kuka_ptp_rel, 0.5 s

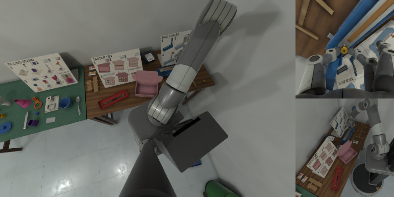R joints 64 49 12 97 -34 29 -64, 410 -521 116, 8 -19 -98, 92 38 0, 21, tips 0 -25 176, 30 98 175, 0 19 177, -30 99 175. Torso joints 890. Camera -12 128 913, 31 -19 -93, -51 -86 0

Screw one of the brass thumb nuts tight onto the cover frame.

PTP_REL {A1 -0.67, A2 1.03, A3 -0.79, A4 -0.11, A5 -0.36, A6 -1.33, A7 0.76}
GRIP(5.8)
SET_thumb({thumb_x 0.0, thumb_y 1.0, thumb_z 0.0})
SET_middle({middle_x 0.0, middle_y -0.9, middle_z 0.0})
SET_ring({ring_x 0.0, ring_y -1.3, ring_z 0.1})
